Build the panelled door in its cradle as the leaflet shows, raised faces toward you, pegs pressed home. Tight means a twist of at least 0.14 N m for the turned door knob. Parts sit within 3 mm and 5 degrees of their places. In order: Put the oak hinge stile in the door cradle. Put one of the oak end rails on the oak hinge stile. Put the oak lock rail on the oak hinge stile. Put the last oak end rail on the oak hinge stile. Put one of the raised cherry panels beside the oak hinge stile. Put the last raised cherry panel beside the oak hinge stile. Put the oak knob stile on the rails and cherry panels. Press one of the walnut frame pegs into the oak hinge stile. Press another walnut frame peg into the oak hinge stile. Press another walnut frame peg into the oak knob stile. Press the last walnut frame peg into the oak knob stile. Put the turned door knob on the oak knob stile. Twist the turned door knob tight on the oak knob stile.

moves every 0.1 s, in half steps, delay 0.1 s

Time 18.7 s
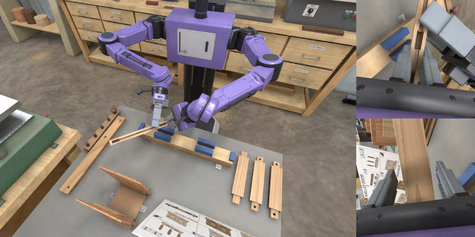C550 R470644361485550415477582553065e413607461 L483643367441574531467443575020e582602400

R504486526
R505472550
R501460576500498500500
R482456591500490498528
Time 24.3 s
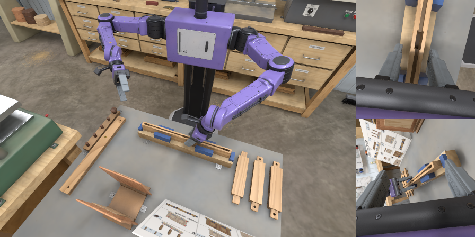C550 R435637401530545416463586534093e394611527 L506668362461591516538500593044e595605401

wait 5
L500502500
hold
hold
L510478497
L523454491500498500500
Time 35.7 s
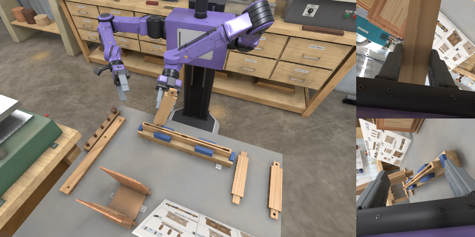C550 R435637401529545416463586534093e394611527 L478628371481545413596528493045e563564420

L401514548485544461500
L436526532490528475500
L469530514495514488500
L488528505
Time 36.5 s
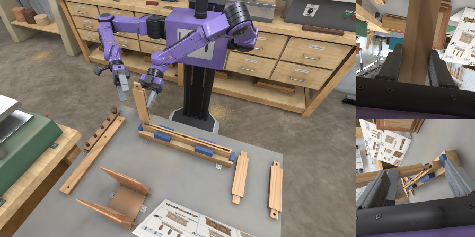C550 R435637401530545416463586534093e394611527 L458634381466542416593500462045e548567425

hold
L502502500
L502506500
L502512500
L500514500
L500514500
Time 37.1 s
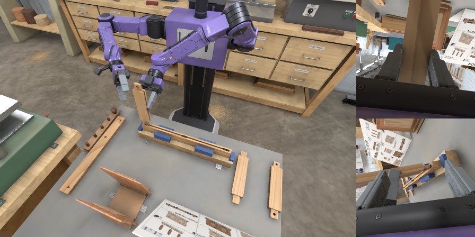C550 R435637401530545416463586534093e394611527 L458635381466542416593500463045e548567425

L500510500
hold
hold
hold
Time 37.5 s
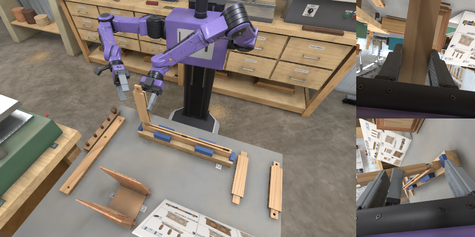C550 R435637401530545416463586534093e394611527 L458637381466542416593500463045e547568425

L502506500
L500512500
L500524500
L500532500
L500532500
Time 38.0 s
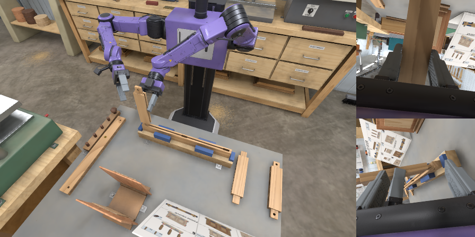C550 R435637401530545416463586534093e394611527 L458638381466542416593500463045e547569425

L500524502
hold
L502506502
hold
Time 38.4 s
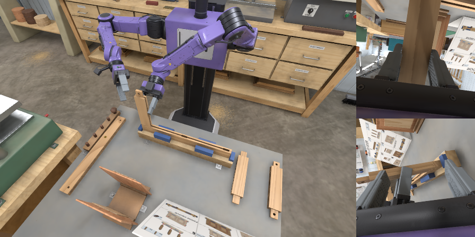C550 R435637401530545416463586534093e394611527 L458643381466542416593500463045e545571424

hold
L500502500502500498518
hold
hold
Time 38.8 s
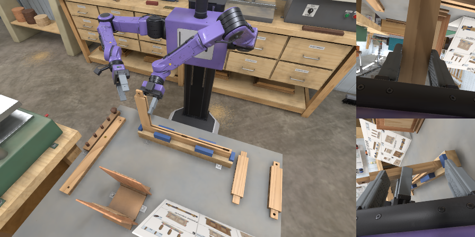C550 R435637401530545416463587534093e394611527 L458643381466542416593500463045e545571424

hold
hold
hold
hold
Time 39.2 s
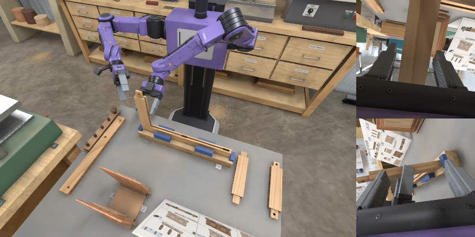C550 R435637401530545416463586534093e394611527 L458643381466543416593500463063e545571424

hold
hold
L509500519
L518500535500500502500
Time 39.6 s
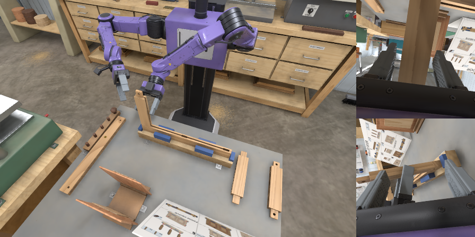C550 R435637401530545416463587534093e394611527 L458643381466543416593500463063e545571424

L539500549503492510500
L563502542507480520500
L592504508515458539500
L617508466522438556500e561500462
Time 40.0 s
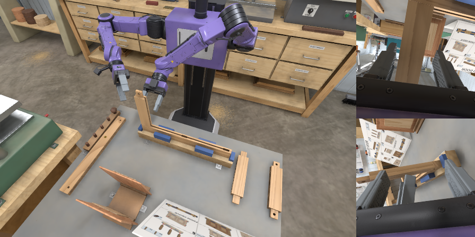C550 R435637401530545416463587534093e394611527 L463643387467543416594504466063e547568425

L635508433528424568500e582514443
L642512417529418574500
L646514415531416576500
L644514415531414578500
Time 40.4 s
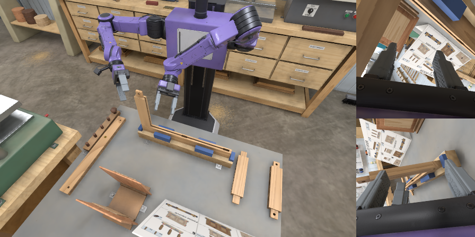C550 R435637401530545416463587534093e394611527 L485644378486547413590543509063e562570416

L644516417531414578500
L642516419531414576500
L642516419529416576500
L640516421529416576500
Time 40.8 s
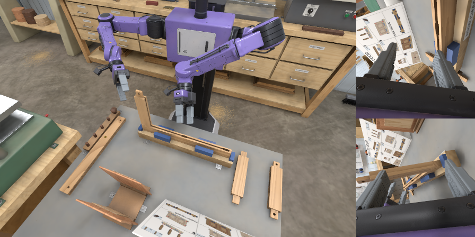C550 R435637401530545416463587534093e394611527 L505647366501559419555567550063e578575410

L637516423529416576500
L633514423531416576500
L633514423531416576500
L631516423529418576500
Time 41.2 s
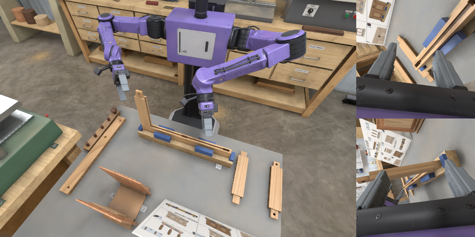C550 R435637401530545416463587534093e394611527 L527649353508574433495567574063e601584408

L627518424529418576500
L621524426529420574494
L607540431527422572500
L592558440526428566500
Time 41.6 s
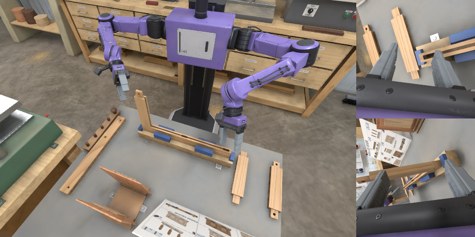C550 R435637401530545416463587534093e394611527 L547652341500587450437539567057e618595412

L569562452520440553500
L550554465515456541500
L527534480508474525500
hold
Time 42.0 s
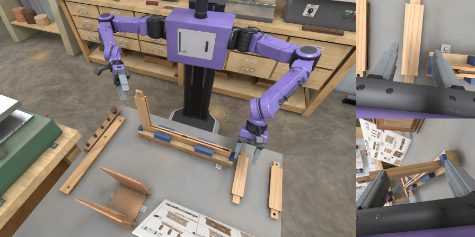C550 R435637401530545416463586534093e394611527 L560661332487591460409506542057e625603414

hold
hold
hold
hold
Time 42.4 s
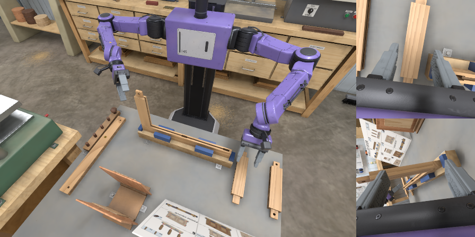C550 R435637401530545416463586534093e394611527 L562663331485591461407500537057e626604415

L498512496
L497526490
L491550479
L490568469e473532478
L486580465e462534473
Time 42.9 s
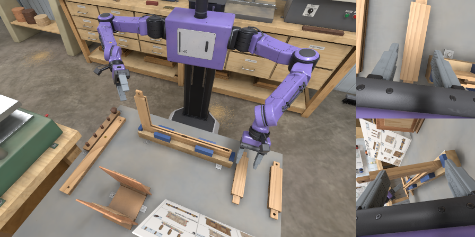C550 R435637401530545416463586534093e394611527 L561667329485591461407500537057e624605414

L486582463e462536473
L488572469e463530478
L490556475e471528484
L493538484e479516489
